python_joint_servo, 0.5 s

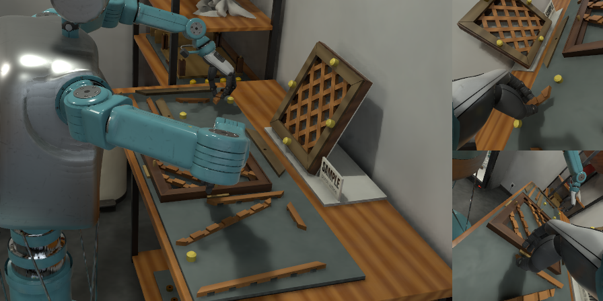R joints 109 59 -116 127 92 -36 -18, 400 -148 82, 0 0 -100, 19 98 0, 26, tips 15 26 125, 21 67 126, 4 67 126. L joints 101 52 -106 65 119 -43 -38, 644 355 83, 0 1 -100, -79 62 0, 11, tips 15 -32 125, 21 -57 126, 4 -59 125. Torso joints 220. Base. Camera -177 -1454 965, 38 79 -48, 92 -39 8
right.servo_j([1.911, 1.036, -2.031, 2.212, 1.606, -0.625, -0.310])
right.gripper.move(0.026)
right.move_thumb(0.015, 0.026, 0.125)
right.move_index(0.021, 0.067, 0.126)
right.move_middle(0.004, 0.067, 0.126)
left.servo_j([1.769, 0.902, -1.856, 1.134, 2.080, -0.746, -0.663])
left.gripper.move(0.011)
left.move_thumb(0.015, -0.032, 0.125)
left.move_index(0.021, -0.057, 0.126)
left.move_middle(0.004, -0.059, 0.125)
torso.move(0.220)
base.move(0.000, 0.000, 0.000)

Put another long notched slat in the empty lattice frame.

right.servo_j([1.766, 1.069, -1.862, 1.846, 2.140, -1.050, -1.356])
left.servo_j([1.681, 0.766, -1.691, 1.074, 2.212, -1.076, -1.221])
left.gripper.move(0.000)
left.move_thumb(0.017, -0.046, 0.120)
left.move_index(0.020, -0.048, 0.123)
left.move_middle(0.005, -0.055, 0.124)
